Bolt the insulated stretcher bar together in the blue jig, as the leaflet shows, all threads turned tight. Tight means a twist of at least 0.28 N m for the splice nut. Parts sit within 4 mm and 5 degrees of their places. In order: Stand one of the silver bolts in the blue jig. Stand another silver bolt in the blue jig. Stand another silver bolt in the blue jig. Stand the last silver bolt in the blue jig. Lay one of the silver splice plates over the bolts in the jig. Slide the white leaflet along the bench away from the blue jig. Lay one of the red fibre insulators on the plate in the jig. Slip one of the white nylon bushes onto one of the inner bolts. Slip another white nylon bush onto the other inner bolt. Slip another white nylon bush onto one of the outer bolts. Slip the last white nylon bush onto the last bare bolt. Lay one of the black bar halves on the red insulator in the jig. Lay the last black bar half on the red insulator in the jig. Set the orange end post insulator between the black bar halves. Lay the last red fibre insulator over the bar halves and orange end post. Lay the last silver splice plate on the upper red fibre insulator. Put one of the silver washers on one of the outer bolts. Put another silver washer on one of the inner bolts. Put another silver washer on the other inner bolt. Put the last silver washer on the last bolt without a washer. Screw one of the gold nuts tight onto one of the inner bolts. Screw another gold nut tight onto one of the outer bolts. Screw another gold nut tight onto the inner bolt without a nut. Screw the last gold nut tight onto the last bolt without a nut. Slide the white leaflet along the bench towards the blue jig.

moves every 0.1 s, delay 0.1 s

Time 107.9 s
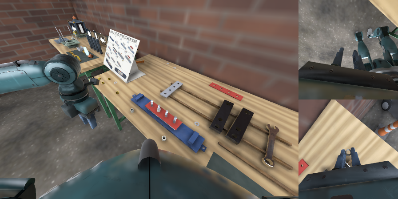C546 R655587302541591511522502402018e634534221 L435586302497600491590499457030e374535268 E500546

R451502521500488500500 L454499510507500497500
R451502520500488500500 L463499508506500498500
R449502519500487500500 L473499506504500499500
R449501517500487500500 L487500503
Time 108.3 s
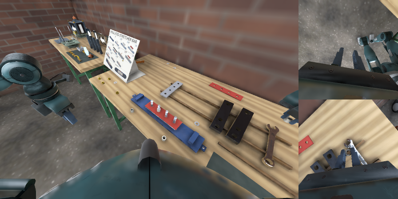C546 R633587310539590518540501408018e636535229 L419586305500600499590499457030e368537251 E500546

R448501516500488501500 L496500501501500500500
R448501514500488501500
R448502512500487500500
R448502510500487500500
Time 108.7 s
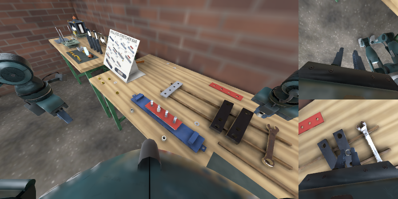C546 R613588315535591524554502416018e636539241 L417586305500600500590500456030e367537250 E500546

R446501509500488500500
R446501508500488500500e493509540
R446502506500488500500e489507542
R446501504500488500500e485506544
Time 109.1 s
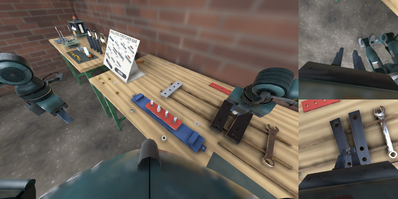C546 R587589319530590531571501429018e632544259 L417586305500600500590500457030e367537250 E500546

R446502502499488501500
R446501501499488501500
R447501501500488500500
R446501500500488500500e469505545
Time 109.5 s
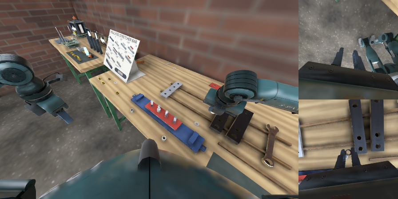C546 R563589319523591535582501443018e622547278 L418586305500600500590500456030e367537250 E500546

R445501500500488500500e466495544
R445501500500487501500e462482541
R446501500500488501500e461476537 Le501498500
R447501499500488500500e457484534
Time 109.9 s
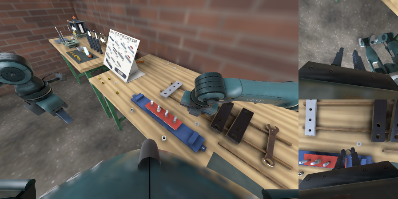C546 R543589319517591539590501457018e606540297 L418585305500600500590500456030e368537250 E500546

R449501500500488500500 Le500498499
R459502499500491501500
R471501499500494501500
R485501500500496500500
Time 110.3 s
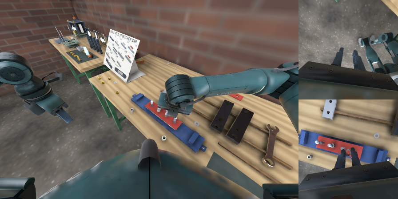C546 R523590318512591541596501471018e590540306 L418586305500600500590500456030e368537250 E500546

hold
hold
L500500500
hold
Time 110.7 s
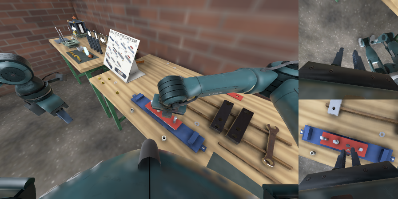C546 R520590319511591541596501473018e589540306 L418586305500600500590500456030e367537250 E500546

hold
R500500500
R500500501
R502503508
R503506514500500501500
R503506513
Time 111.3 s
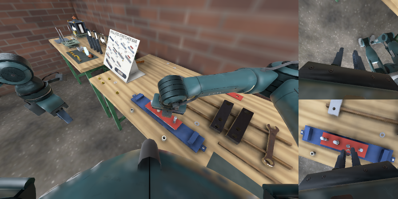C546 R521591321511591541596501473018e590540306 L418586305500600500590500457030e368537250 E500546

R502504508
R501503504
R500504501
R500505500
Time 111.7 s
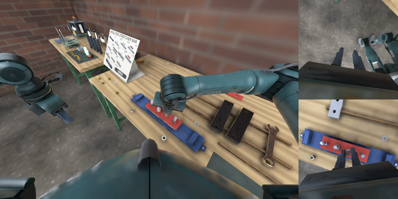C546 R521592324510591541596502473018e591541305 L418586305500600500590500457030e367537250 E500546

R500506500
R500505500
R500505500
hold
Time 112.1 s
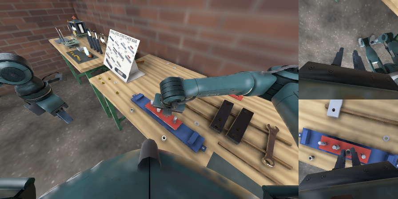C546 R521595324510591541596502473018e591542305 L417586305500600500590500457030e367537250 E500546

hold
hold
hold
R500508500
R500515500
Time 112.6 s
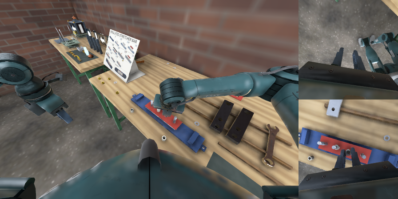C546 R521596324510591541596502473018e591543305 L418586305500600500590500456030e368537250 E500546

R500519500
R500517500
R500513499
R500508499
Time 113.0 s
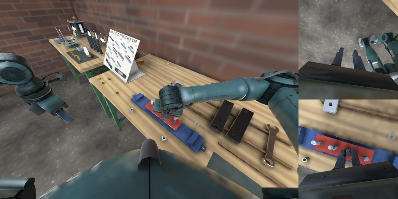C546 R521603324510591541596501473018e591547305 L418586305500600500590500456030e367537250 E500546

hold
R500501500500500500512
hold
hold
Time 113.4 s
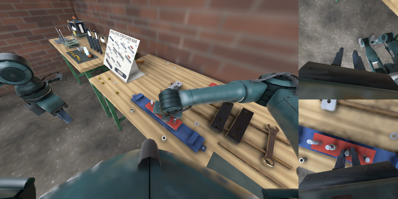C546 R521604324510591541596502473024e591547305 L418586305500600500590500456030e367537250 E500546

hold
hold
hold
R500487500
R500472500500500500510
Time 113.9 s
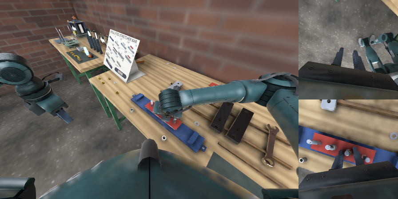C546 R521603324510591541596502473030e591546305 L417586305500600500590500456030e367537250 E500546

R499462500
R499462496498500500500
R497474484492500502500
R495489471487500504500
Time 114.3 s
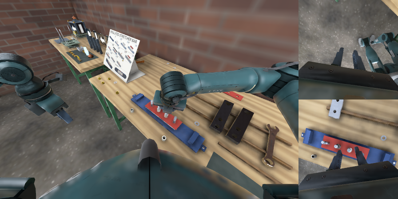C546 R521588321509593536596501473040e591539305 L418586305500600500590500457030e368537250 E500546

R494502464484500504500
R493512461482500505500
R492520460482500505500
R493524462483500504500
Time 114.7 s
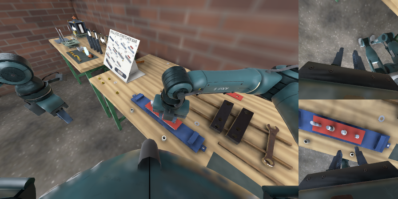C546 R518592304502599512596501473040e592544305 L418586305500600500590500456030e367537250 E500546

R495526474488500503500
R498524487494500502500
R500514496
hold
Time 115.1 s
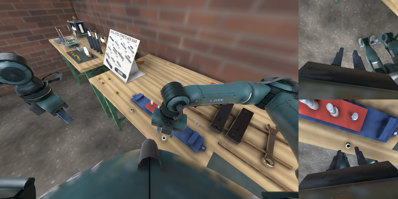C546 R517601297499600500596501473040e592551304 L417586305500600500590500456030e367537250 E500546

hold
R500500500
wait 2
R500507501
R500515501
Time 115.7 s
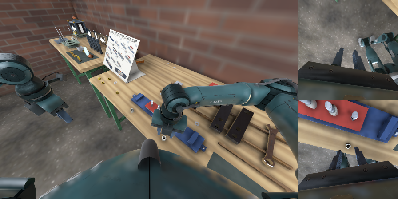C546 R517603297499600500596501473040e592552304 L418586305500600500590500457030e368537250 E500546

R500520501
R500521500
R500518500
R500514500
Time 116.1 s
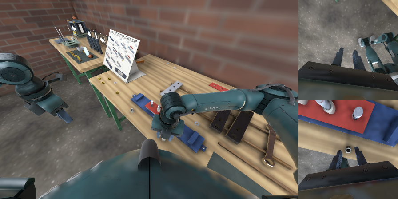C546 R517612297499600500596501473040e592556303 L418586305500600500590500456030e367537250 E500546

R500508500
hold
hold
R500499500500501500460
hold
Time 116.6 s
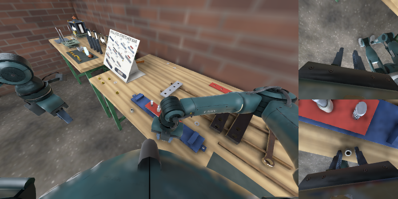C546 R517613297499600500596501473040e592557302 L418586305500600500590500456030e367537250 E500546

hold
hold
hold
hold
